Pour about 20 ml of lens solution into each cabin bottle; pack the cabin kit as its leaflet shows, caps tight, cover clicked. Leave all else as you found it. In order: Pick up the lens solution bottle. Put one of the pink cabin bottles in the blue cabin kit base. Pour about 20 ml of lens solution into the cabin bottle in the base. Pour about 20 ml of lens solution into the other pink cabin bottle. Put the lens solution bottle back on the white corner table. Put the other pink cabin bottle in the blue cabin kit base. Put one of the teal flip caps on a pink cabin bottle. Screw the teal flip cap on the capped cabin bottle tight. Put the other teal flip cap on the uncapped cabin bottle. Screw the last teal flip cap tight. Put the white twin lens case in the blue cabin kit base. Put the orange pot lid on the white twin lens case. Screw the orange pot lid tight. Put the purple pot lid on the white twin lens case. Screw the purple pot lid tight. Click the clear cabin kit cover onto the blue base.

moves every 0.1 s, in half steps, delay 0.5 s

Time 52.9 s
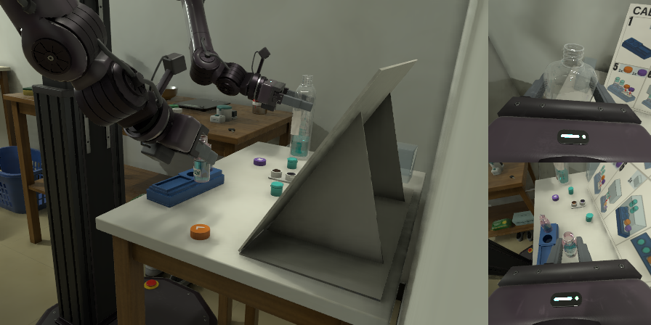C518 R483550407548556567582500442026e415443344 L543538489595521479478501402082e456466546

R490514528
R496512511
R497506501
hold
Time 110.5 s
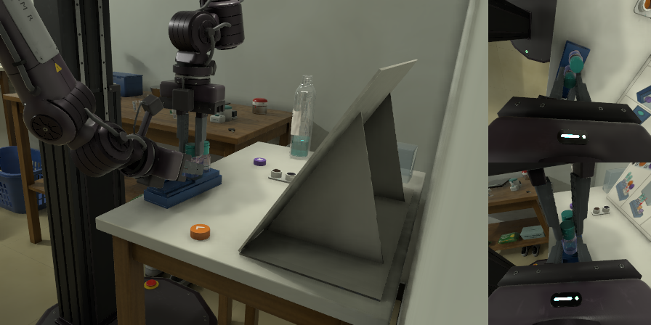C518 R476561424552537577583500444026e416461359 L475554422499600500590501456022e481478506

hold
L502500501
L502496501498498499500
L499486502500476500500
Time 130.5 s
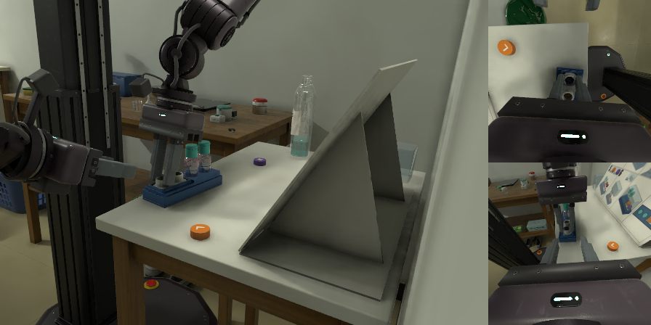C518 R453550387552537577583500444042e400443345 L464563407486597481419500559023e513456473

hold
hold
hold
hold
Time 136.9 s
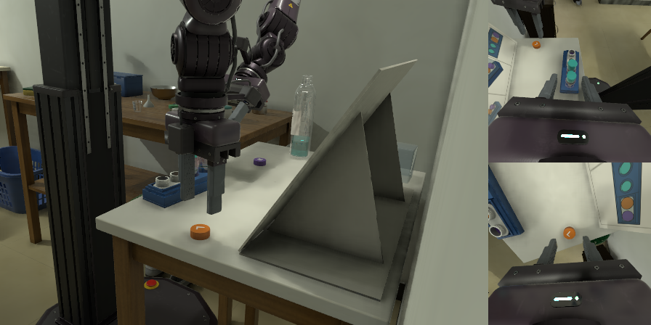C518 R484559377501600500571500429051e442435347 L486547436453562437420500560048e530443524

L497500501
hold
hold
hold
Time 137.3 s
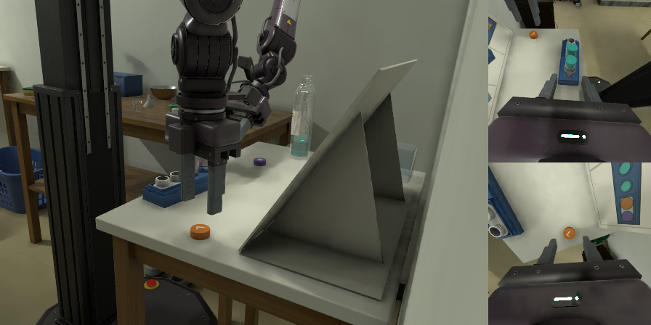C518 R484560377501600500571500429051e442435347 L486553437453561437420500560048e528446523

hold
hold
R498500499
R496500499 L498500499
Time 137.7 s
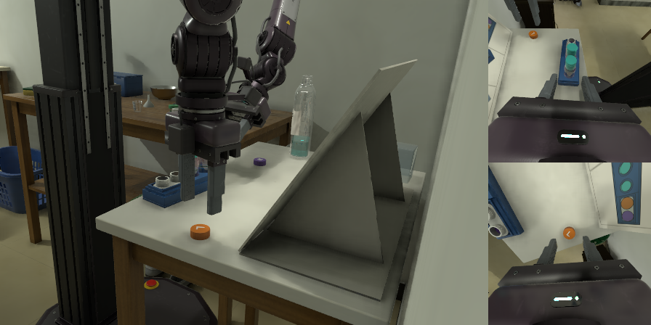C518 R484560377501600500571500429051e442435347 L486553437453561437420500560048e528446522

L496500499
hold
R498498499
hold
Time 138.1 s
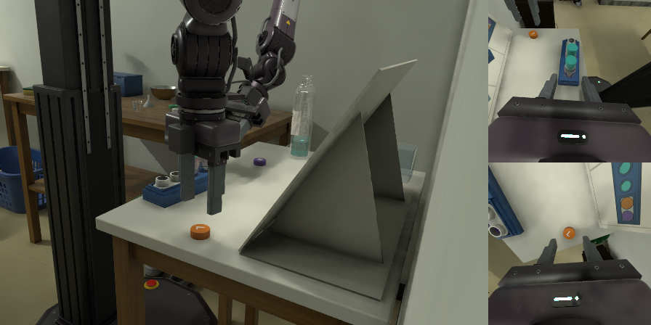C518 R484560377501600500571500429051e442435347 L486553437453561437420500560048e528446522

hold
hold
hold
hold
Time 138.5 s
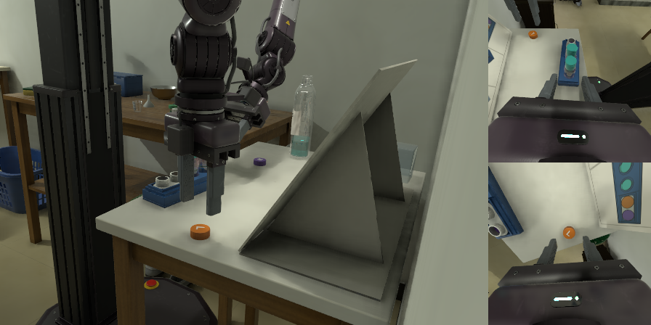C518 R484560377501600500571500429051e442435347 L486554437453561437420500560048e528447522

hold
R499514502500500500494 L491508490500500500496
R501530504 L484520480
R499536504 L478528471
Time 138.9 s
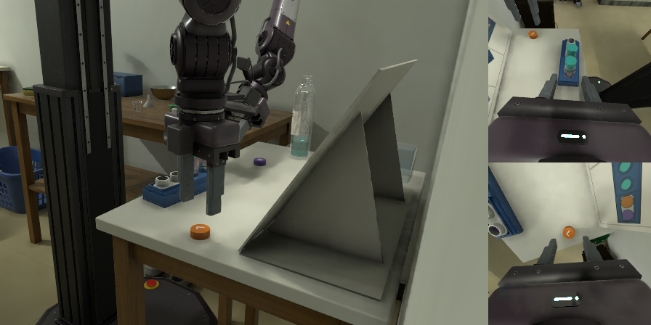C518 R484560377501600500571500429051e442435347 L486553437453561437420500560048e528447522

R497536501 L477528469
R497532501500500500500 L478524473
R497526501 L484518480
R499512502 L489510490
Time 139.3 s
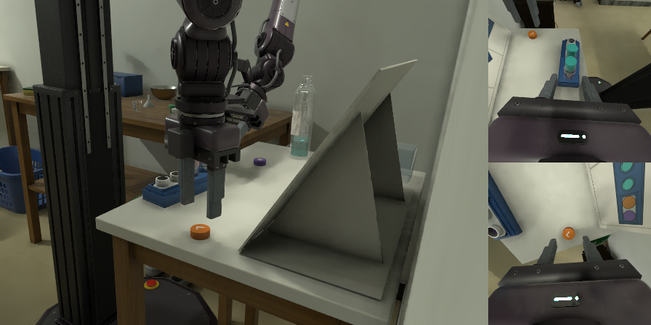C518 R484563377500600500571500429051e443437348 L484556435452561437420500560045e527449520

hold
R500498500
R500498500500500500460 L499500502500500500460
R499498502500500500460 L499500502500500500460
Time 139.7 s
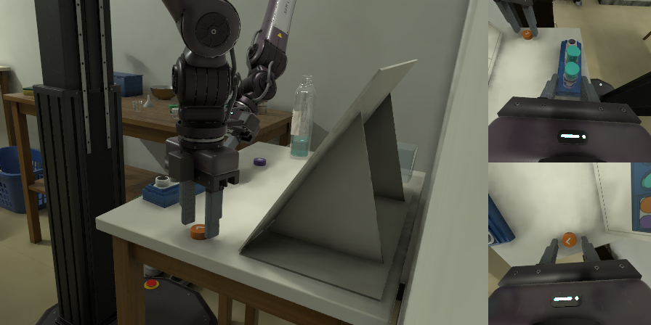C518 R484570377500600500571500429045e444441351 L480561429452561437420500560044e524454515

R499498502500500500460 L497498501500500500460
R497498501500500500460
R498498499500500500471 L499498502500500500460
hold
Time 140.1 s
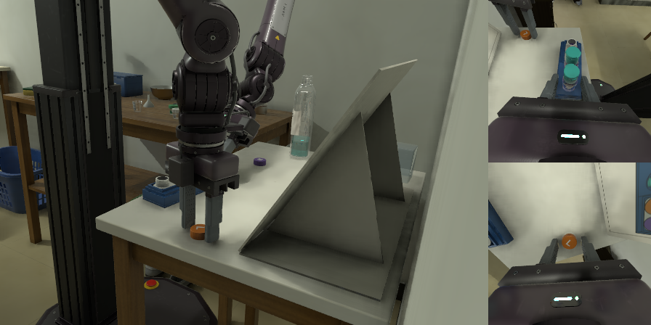C518 R484571377500600500571500429045e445442352 L479562428453561437420500560044e523455513

hold
R499500502
hold
hold
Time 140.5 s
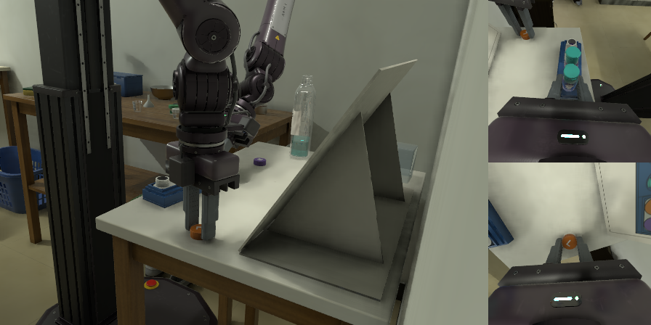C518 R484571377500600500571500429028e445442352 L479562428453561437420500560026e523455513

hold
hold
hold
R497478501
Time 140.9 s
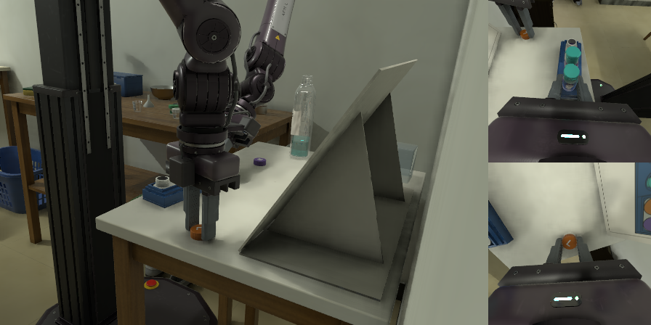C518 R484571377500600500571500429028e445442352 L479562428453561437420500560026e523455513

R495458502500504500500
R487444508500530500500
R474442521500558500500
R454460535500580500500
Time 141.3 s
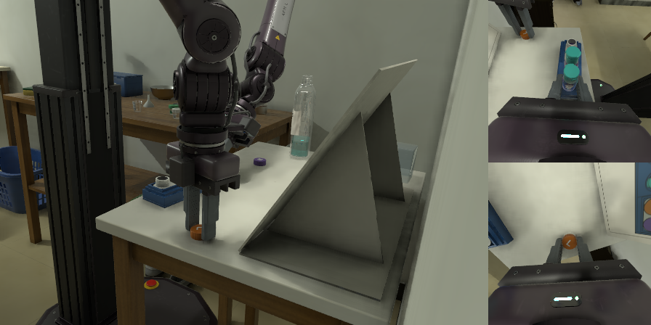C518 R484571377500600500571500429028e445442352 L479562428453561437420500560026e523455513

R437480548500592500500 L497500501
R434486557500598500500
R438486563500600500500
R447484568499600502500e465528509
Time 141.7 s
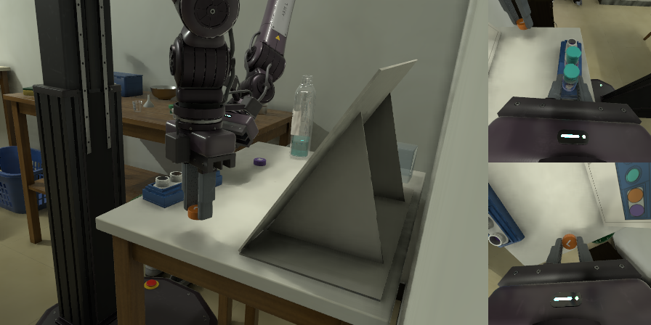C518 R483561378500600500558500419028e441438348 L479562428452561437420500560026e523455513

R455482573499598502500e476532515
R470484581500598500500e485540524
R484486583500598500500
R495490576500588500500
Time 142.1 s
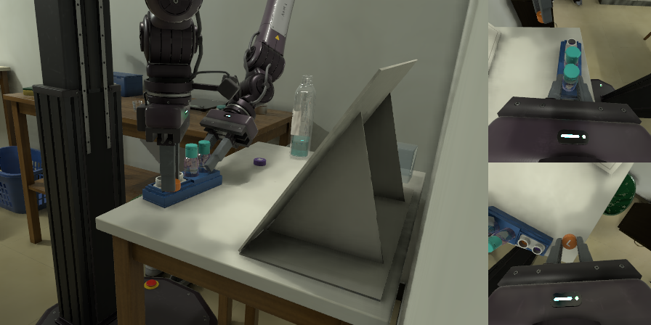C518 R468556391500600500482500402028e426442345 L479562428453561437420500560026e523455513

R500496566500574500500
R503498546500550500500
R502500524500528500500
R501500511500514500500
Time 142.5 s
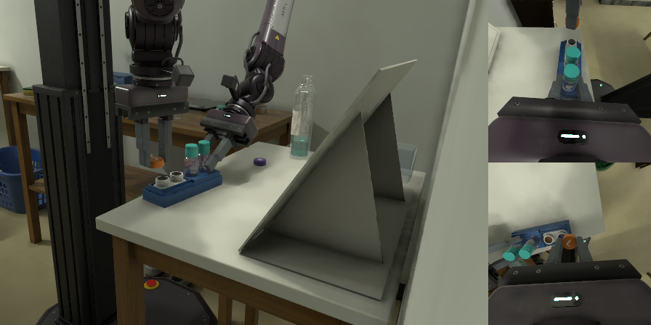C518 R462553406500600500425500434028e422448348 L479562428453561437420500560026e523455513

R498500506500506500500
hold
hold
hold
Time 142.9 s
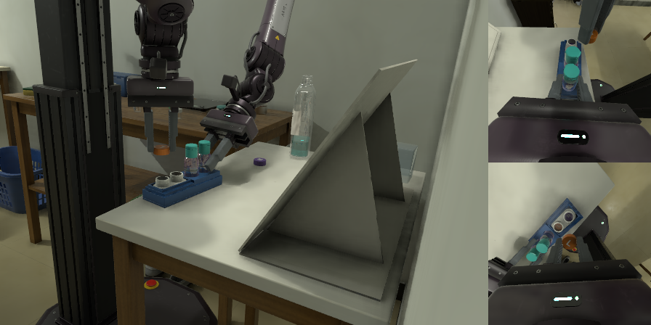C518 R462552419500600500402500478028e422458357 L479562428453561437420500560026e523455513

hold
hold
hold
hold
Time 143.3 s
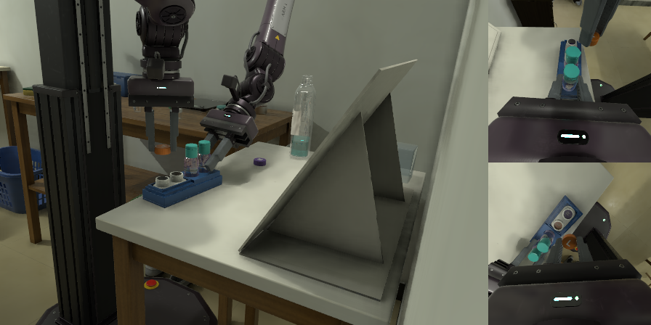C518 R462552419500600500402500481028e422459358 L479562428453561437420500560026e523455513

R508506488
R519512475
R529516476
R534520486
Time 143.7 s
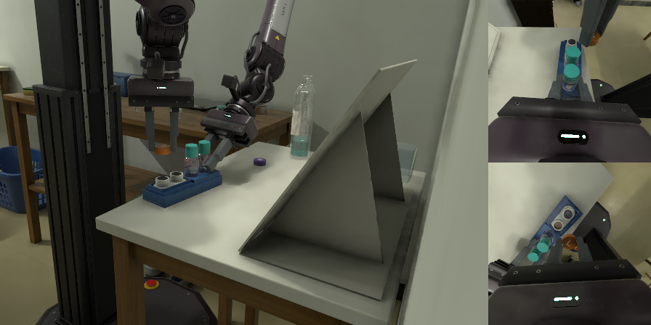C518 R462552419500600500402500481028e422459358 L479562428453561437420500560026e523455513

R523522495
R508522501498502499500
R499514502
hold
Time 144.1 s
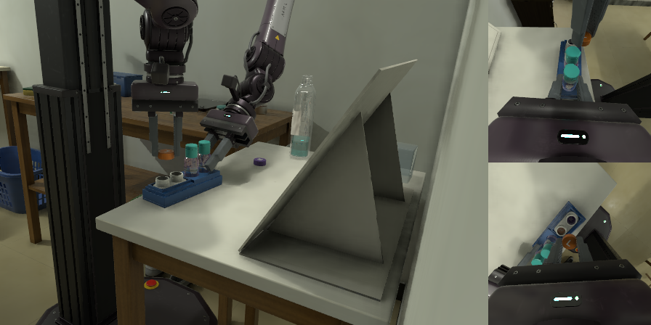C518 R466554415500600500402500481028e423458357 L479562428453561437420500560026e523455513

hold
hold
R497502501
R497506501502498501500
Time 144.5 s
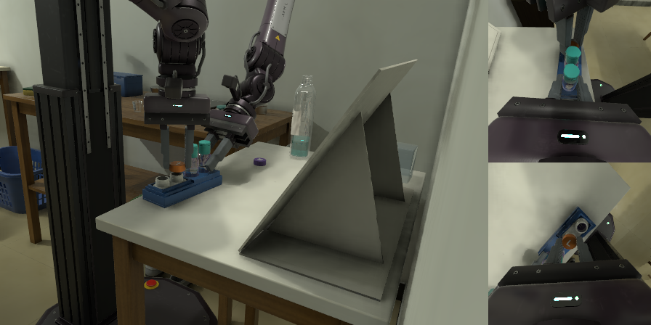C518 R470559415500600500402500481028e425460359 L479562428453561437420500560026e523455513

R497508503
R499508502
R497508501
R497508501
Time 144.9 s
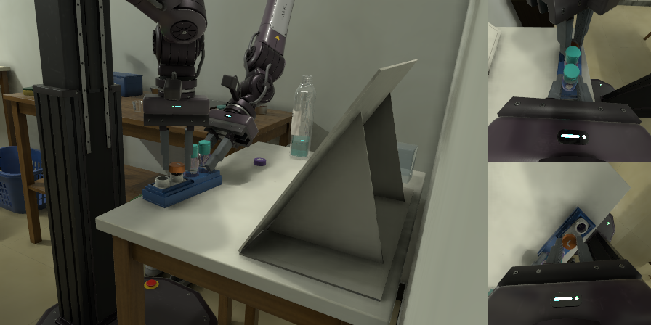C518 R469559415500600500402500481028e425459359 L479562428453561437420500560026e523455513

hold
hold
hold
R498502499
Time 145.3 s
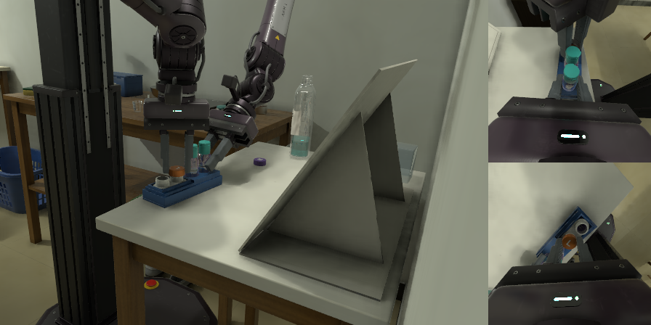C518 R469561415500600500402500481028e425460360 L479562428453561437420500560026e523455513

R498504499500504500500
R497504501500526500500
R499502502500550500500
R497502501500576500500
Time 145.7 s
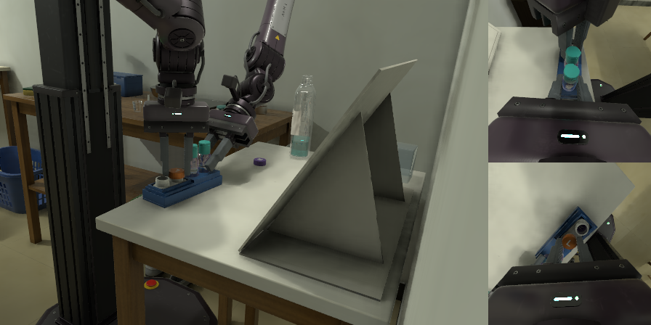C518 R469562415500600500402500481028e425460360 L479562428453561437420500560026e523455513

R497502501500596500500
R496502501500604500500e461522520
R496504501500606500500
R496504501500608500500
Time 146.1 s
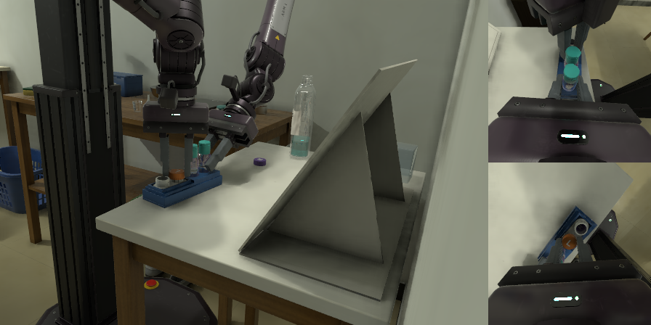C518 R469562415500600500400500494028e425461360 L479562428453561437420500560026e523455513

R496502501500604500500
R496502501502586501500
R496504501502564501510
R498502499500534500509
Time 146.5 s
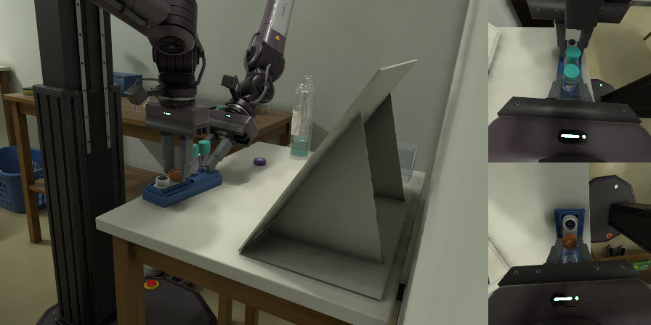C518 R470562415500600500421500561028e417465364 L479562428453561437420500560026e523455513

hold
R497502501500502500500
hold
hold
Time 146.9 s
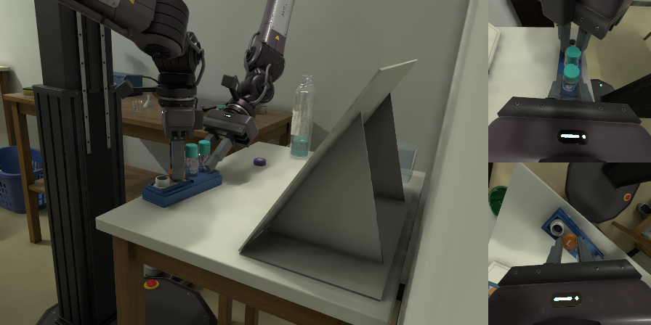C518 R469562415500600500480500598028e407470371 L479562428453561437420500560026e523455513

R498500499500496500500
R498500499500476500500
R498498499500450500500
R500498500500424500500e538482469
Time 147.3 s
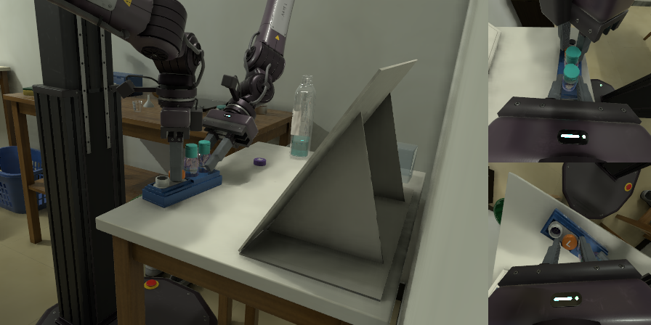C518 R469563415500600500489500599037e405471373 L479562428452561437420499560026e523455513

R499498502500404500500
R498498499500398500500
R497498501500396500500
R497498501500396500500
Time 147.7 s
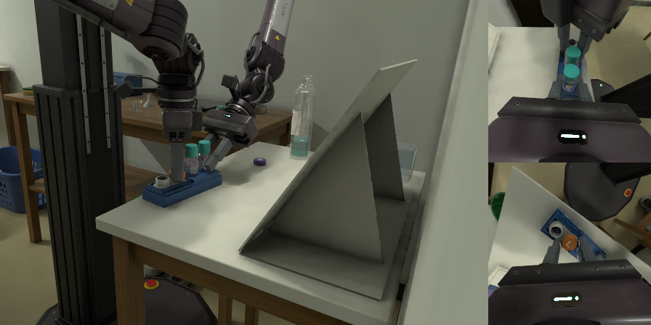C518 R469563415500600500470500595037e407470371 L479562428453561437420500560026e523455513

R497498501500400500500
R498498499500416500500
R500500500500438500463
R499500502502466501500
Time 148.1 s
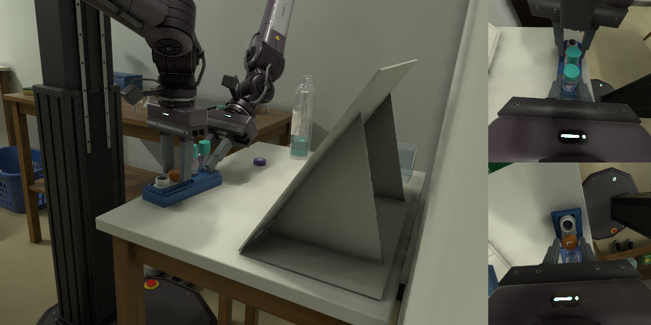C518 R469562415500600500412500548037e417465364 L479562428452561437420500560026e523455513

hold
hold
hold
hold
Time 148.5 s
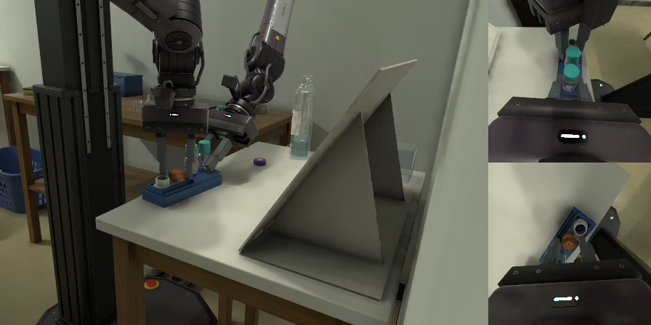C518 R469562415500600500401500490037e424461361 L479562428452561437420500560026e523455513

R497498501498504499500
R497498501498524499500e497502501
R499500502500550500500
R500500500500576500500
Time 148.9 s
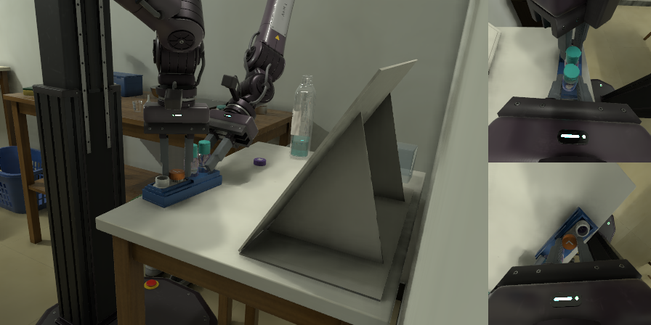C518 R469562415500600501402500481029e425460360 L479562428453561437420500560026e523455513

R498500499500596500500
R498500499500604500500
R497500501500604500500
R497500501500604500500
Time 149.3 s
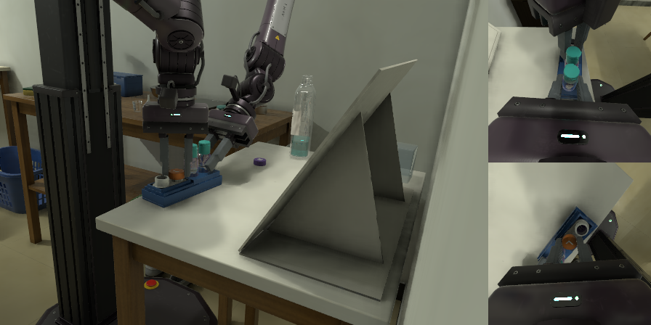C518 R469562415500600500400500500028e424461361 L479562428453561437420500560026e523455513

R497500501500600500500
R498500499500584500500e468514525
R500500500498562499510
R500500500498534499509
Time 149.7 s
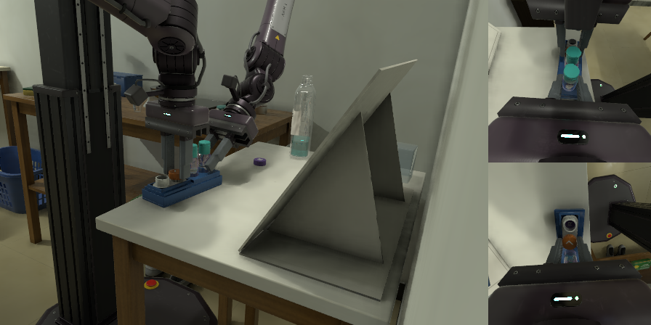C518 R469562415500600500422499562028e417465365 L479562428453561437420500560026e523455513

hold
hold
hold
R497498501
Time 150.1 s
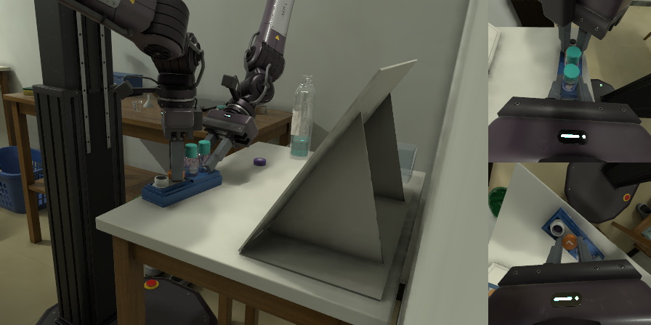C518 R469563415500600500480500598028e407469371 L479562428453561437420500560026e523455513

R497498501500496500500
R497500501500476500500
R499500502500450500500
R500498500501424498500
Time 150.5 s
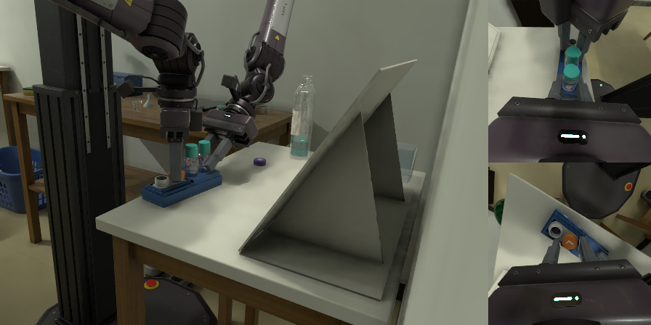C518 R469563415500600500490500599037e406470373 L479562428453561437420500560026e523455513

R500498500500404500500
R497500501500396500500
R497500501500396500500
R498498499500398500500e552476473
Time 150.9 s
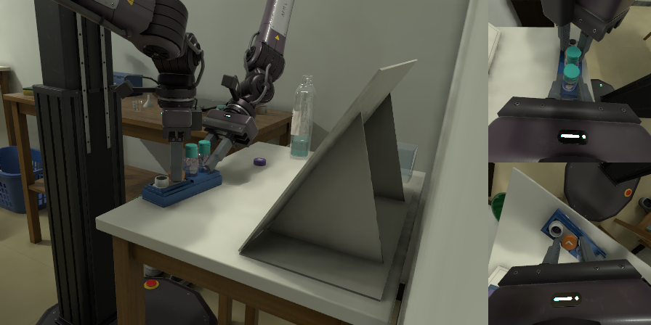C518 R469563415500600500476500597037e407470372 L479562428453561437420500560026e523455513

R500498500500400500500
R498500499500416500500
R497500501500438500463
R499498502500466500500
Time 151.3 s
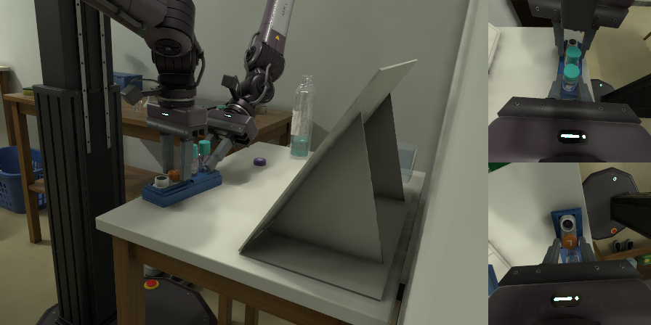C518 R469563415500600500412500547037e417465364 L479562428452561437420500560026e523455513

hold
hold
R497500501
hold
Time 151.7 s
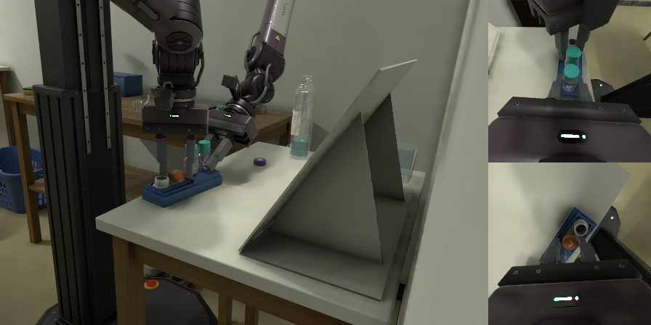C518 R469563415500600500401500485037e426460360 L479562428452561437420500560026e523455513

hold
hold
R497500501500524500500
R497500501500552500500
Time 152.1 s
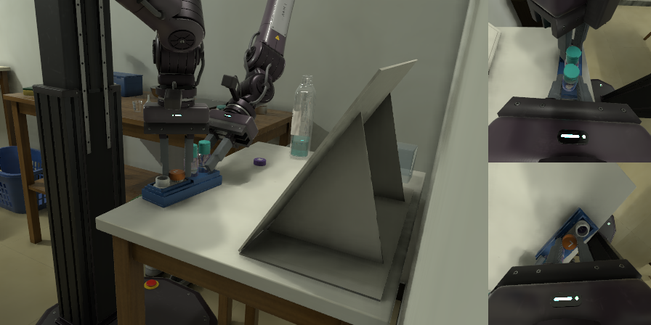C518 R469562415500600500402500481028e426460360 L479562428453561437420500560026e523455513

R497500501500578500500
R497500501500596500500
R498500499500602500500
R500500500500604500500e462518523
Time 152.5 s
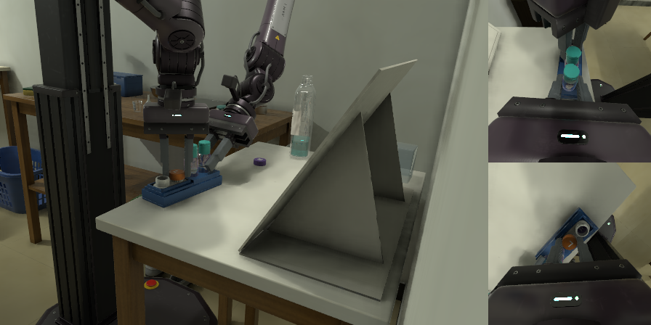C518 R469563415500600500401500488028e425461360 L479562428453561437420500560026e523455513

R500500500500604500500
R500500500500600500500
R498500499500584500500
R498500499500562500510
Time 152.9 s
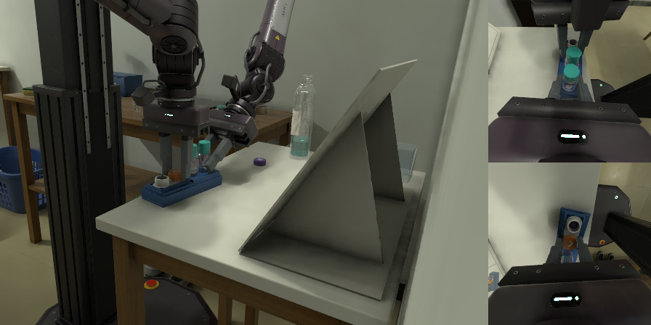C518 R469563415500600500416500554028e416465365 L479562428453561437420500560026e523455513

R498500499500534500509
hold
R499500502
R499500502498496499500
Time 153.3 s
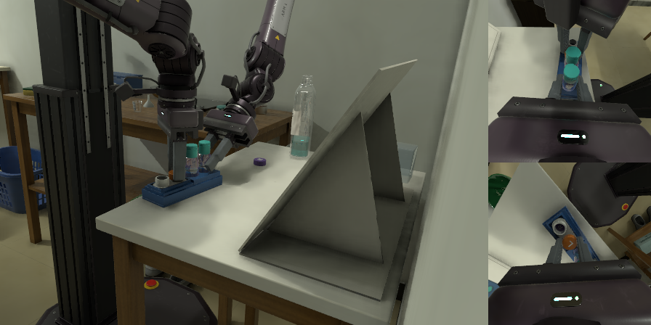C518 R469563415499600500475500597028e408469371 L479562428453561437420500560026e523455513

R499498502501474498500
R497498501501450498500
R498500499500424500500
R500500500500404500500
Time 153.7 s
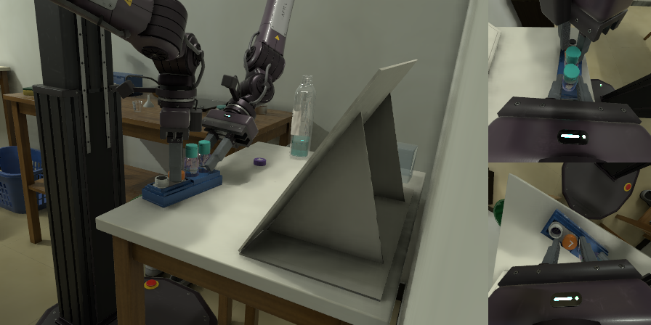C518 R469563415499600500490500599037e406470373 L479562428453561437420500560026e523455513

R500498500500398500500e552478467
R497498501500396500500
R498498499500396500500
R498500499500400500500
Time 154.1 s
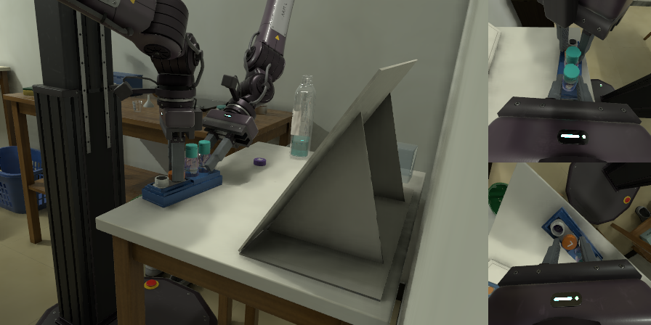C518 R469563415500600500454500589037e410468369 L479562428453561437420500560026e523455513

R497500501500416500500
R497498501500438500463
R499498502500466500500
hold
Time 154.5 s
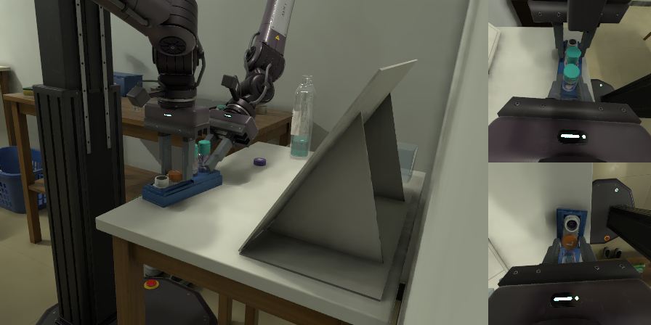C518 R469563415500600500408500539037e418464363 L479562428452561437420499560026e523455513

hold
hold
hold
R498500499500504500500
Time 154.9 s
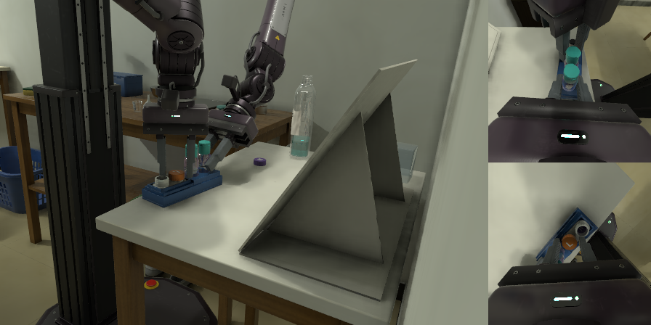C518 R469563415500600500402500482037e426460360 L479562428452561437420500560026e523455513

R498500499500524500500
R498500499500548500500
R497500501500572500500
R497500501500592500500e467518516
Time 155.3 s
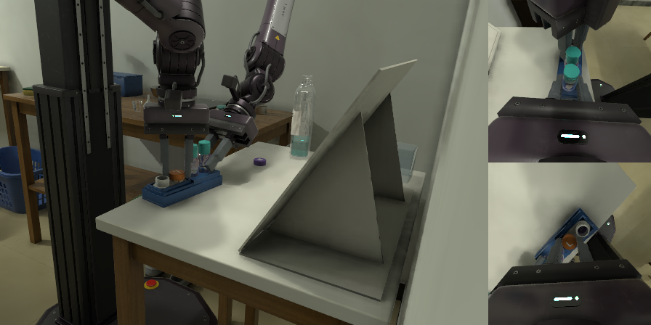C518 R469563415500600500402500481029e426460360 L479562428453561437420500560026e523455513

R497500501500598500500
R500500500500600500500
R498500499500600500500
R498500499498598499500
